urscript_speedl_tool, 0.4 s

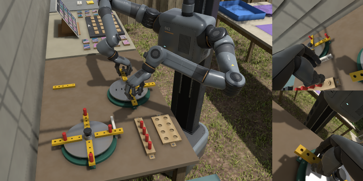R -76 788 1271, -1 100 0, 97 1 25, 21, tips 17 27 123, 25 64 125, 6 64 124, -13 42 57. L -5 708 953, 0 100 0, 87 0 49, 32, tips 16 -22 124, 26 -71 125, 6 -70 125, -13 -40 66. Base. Camera 871, 0 58 81, 100 0 0

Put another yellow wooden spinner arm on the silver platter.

speedl(in_tool([-0.018, 0.027, 0.008, -0.01, 0.01, -0.02]), a=5) # right
rq_move(239) # right
set_thumb([0.000, 0.000, 0.000]) # right
set_index([0.000, 0.000, 0.000]) # right
set_middle([0.000, 0.000, 0.000]) # right
set_ring([0.000, 0.000, 0.000]) # right
speedl(in_tool([0.000, 0.000, 0.000, 0.00, 0.00, 0.00]), a=5) # left
rq_move(170) # left
set_thumb([0.000, 0.000, 0.000]) # left
set_index([0.000, 0.000, 0.000]) # left
set_middle([0.000, 0.000, 0.000]) # left
set_ring([0.000, 0.000, 0.000]) # left
set_base([0.000, 0.000, 0.000])
